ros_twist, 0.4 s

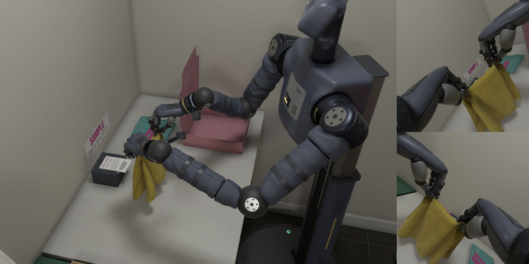R 555 -171 291, 40 0 -92, 90 -21 39, 0, tips 13 39 124, 22 52 126, 3 55 126, -13 47 122, -28 49 109. L 629 -71 291, 12 -38 -92, -47 79 -39, 0, tips 18 -42 124, 22 -54 127, 2 -47 124, -13 -47 122, -28 -49 109. Base. Camera 639 1026 1264, -15 -76 -63, -98 20 0

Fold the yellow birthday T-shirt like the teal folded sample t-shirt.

right_twist: {linear: {x: 0.024, y: -0.063, z: -0.091}, angular: {x: 0.00, y: -0.05, z: -0.25}}
right_gripper: {position: 0.000}
right_thumb: {thumb_x: 0.000, thumb_y: 0.000, thumb_z: 0.000}
right_index: {index_x: 0.000, index_y: 0.000, index_z: 0.000}
right_middle: {middle_x: 0.000, middle_y: 0.000, middle_z: 0.000}
right_ring: {ring_x: 0.000, ring_y: 0.000, ring_z: 0.000}
right_little: {little_x: 0.000, little_y: 0.000, little_z: 0.000}
left_twist: {linear: {x: 0.051, y: -0.087, z: -0.092}, angular: {x: -0.05, y: -0.01, z: -0.23}}
left_gripper: {position: 0.000}
left_thumb: {thumb_x: 0.000, thumb_y: 0.000, thumb_z: 0.000}
left_index: {index_x: 0.000, index_y: 0.000, index_z: 0.000}
left_middle: {middle_x: 0.000, middle_y: 0.000, middle_z: 0.000}
left_ring: {ring_x: 0.000, ring_y: 0.000, ring_z: 0.000}
left_little: {little_x: 0.000, little_y: 0.000, little_z: 0.000}
cmd_vel: {linear: {x: 0.000, y: 0.000}, angular: {z: 0.000}}
